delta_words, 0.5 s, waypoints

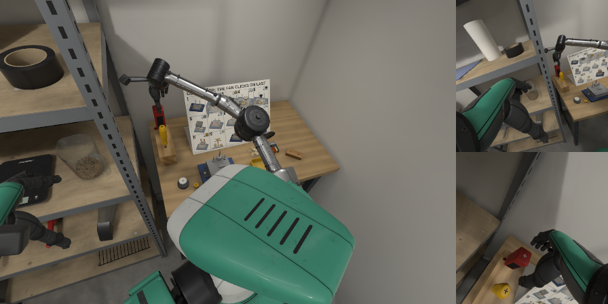R -218 589 702, 1 100 -1, -33 1 94, 75, tips 15 2 125, 21 92 125, 4 92 125, -13 92 122, -27 93 108. L -257 393 162, 20 92 34, 46 22 -86, 96, tips 15 12 123, 21 -106 124, 4 -106 125, -12 -107 122, -28 -104 102. Base. Camera 850, 8 77 63, 99 -11 0

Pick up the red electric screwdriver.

R left 9 down 5 away 10 tipaway 1 close 1t500500500r501500500l500501499 L right 1 tipaway 0 B500500500
